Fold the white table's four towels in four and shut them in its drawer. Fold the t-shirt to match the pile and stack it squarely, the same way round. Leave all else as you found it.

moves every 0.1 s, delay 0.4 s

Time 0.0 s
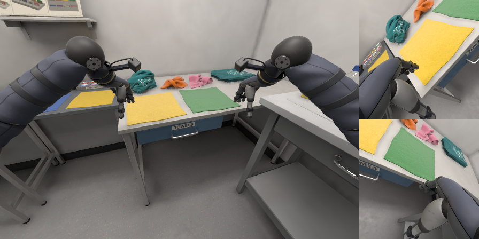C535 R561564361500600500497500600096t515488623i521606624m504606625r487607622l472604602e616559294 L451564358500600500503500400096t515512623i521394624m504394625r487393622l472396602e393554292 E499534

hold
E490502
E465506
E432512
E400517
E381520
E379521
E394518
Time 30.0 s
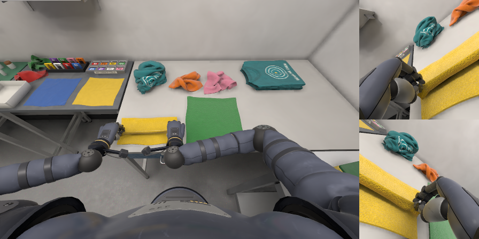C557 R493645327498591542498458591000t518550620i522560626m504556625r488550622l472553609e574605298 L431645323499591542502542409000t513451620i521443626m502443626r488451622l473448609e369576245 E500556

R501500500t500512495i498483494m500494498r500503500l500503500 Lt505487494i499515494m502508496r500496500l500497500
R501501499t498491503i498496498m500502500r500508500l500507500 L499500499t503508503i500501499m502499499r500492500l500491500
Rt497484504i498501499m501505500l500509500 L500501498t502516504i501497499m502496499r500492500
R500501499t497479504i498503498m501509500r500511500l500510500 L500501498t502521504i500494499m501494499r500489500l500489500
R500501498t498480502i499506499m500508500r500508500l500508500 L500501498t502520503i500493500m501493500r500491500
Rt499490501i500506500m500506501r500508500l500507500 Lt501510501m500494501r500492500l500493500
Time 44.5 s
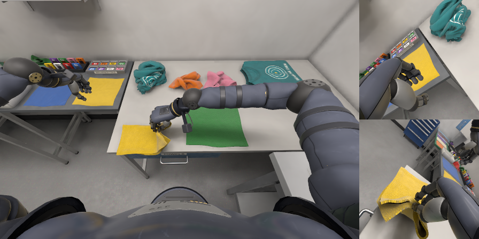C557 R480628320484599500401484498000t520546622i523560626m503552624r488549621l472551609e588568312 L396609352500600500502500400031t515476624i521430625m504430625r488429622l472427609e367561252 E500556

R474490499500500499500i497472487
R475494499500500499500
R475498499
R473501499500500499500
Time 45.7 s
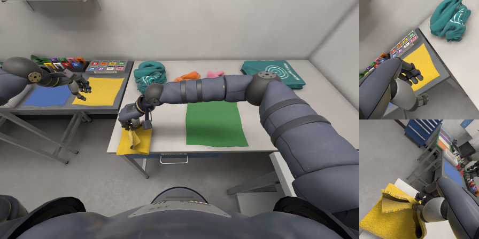C557 R450625319488599499401488498000t520546622i522560626m503551624r488549621l472551609e559566317 L396608352500600500502500400031t515476624i521430625m504430625r488429622l472427609e367561252 E500556

R485521500e483527490
R486522500501500499500e484527488
R489520500e485523489
R492515499e491517491
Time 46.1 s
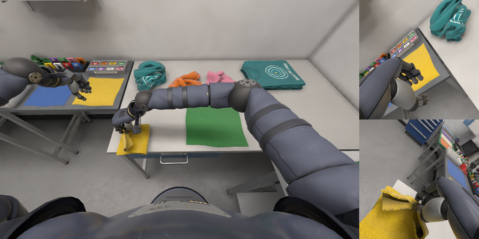C557 R441633319490599500401490497000t520546622i522560626m503551624r488549621l472551609e549572316 L396609352500600500502500400031t515476624i521430625m504430625r488429622l472427609e367561252 E500556

R496509500e495511494
R499504500
hold
hold
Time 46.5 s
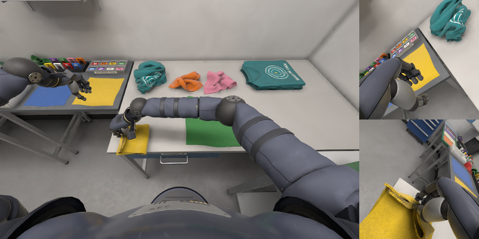C557 R436642319491600500400491497000t520546622i522560626m503551624r488549621l472551609e542583311 L396609352500600500502500400031t515476624i521430625m504430625r488429622l472427609e367561252 E500556

hold
hold
R501500500499500499500t501530482i498475489m502492496r500501501l500501500
R500500500499500498500t498515492i498484493m501498498r500505501l500504500
R499499500500500498500t496490501i500501498m500511500r500511500l499513500
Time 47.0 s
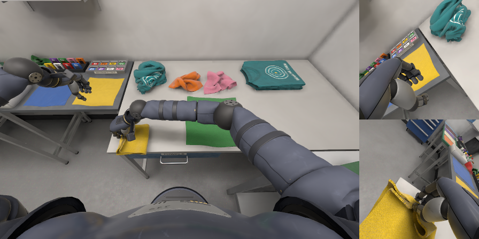C557 R435644319491600501400491497000t520546622i522560626m503551624r488549621l472551609e541586309 L396609352500600500502500400031t515476624i521430625m504430625r488429622l472427609e367561252 E500556

R499499499500500498500t496489503i501499499m500507501r500508500l500506500
R499499500500500497500t495478503i500507499m500516502r500511500l500513500
R499499500500500497500t496485502i500503500m500507501r500506500l501505500
R498498500500500497500t498484500i500510500m500511500r500513500l501513500
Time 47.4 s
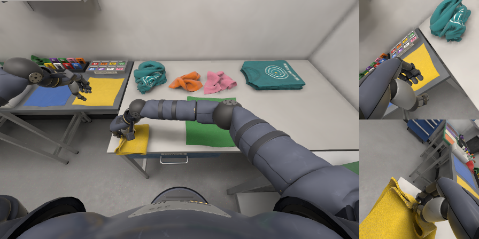C557 R435644319493600500400493497000t519546622i520560626m504552624r488551622l472553609e540586309 L396609352500600500502500400031t515476624i521430625m504430625r488429622l472427609e367561252 E500556

R498498500500500497500t500498500i500502500m500501500r500505500l501504500
Rt501496500i500507500m500506500r500509500l500508500
R499499500501500499500
hold
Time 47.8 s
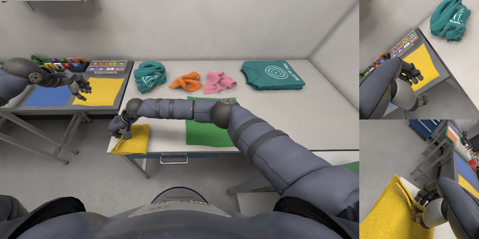C557 R435644319497600500400497498024t514526625i521565625m504566625r488563622l472566609e538584309 L396609352500600500502500400031t515476624i521430625m504430625r488429622l472427609e367561252 E500556

R500500500500500499500r500501500
hold
hold
R498487500
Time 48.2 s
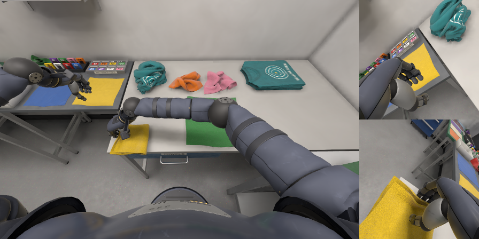C557 R434643319499600501400499497035t515522625i521572625m504572625r488573622l472574610e536583309 L396609352500600500502500400031t515476624i521430625m504430625r488429622l472427609e367561252 E500556

R499473500500502500500
R508462499500508500500
R520459500500515500500
R528466502500518501500e532479513
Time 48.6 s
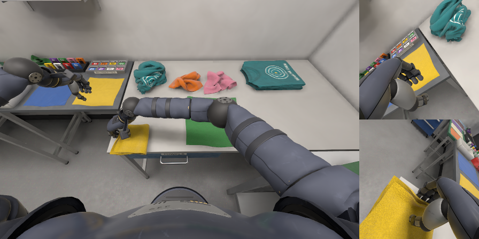C557 R434643319500600500400500497037t515521625i521573625m504573625r488573622l472575610e535583309 L396609352500600500502500400031t515476624i521430625m504430625r488429622l472427609e367561252 E500556

R532476504500519500500t500501500i500499500m500499500e532483510
R534483508499519500500e531488507
R535486512499519500500r500499500l500499500e532493504
R537488518500519499500
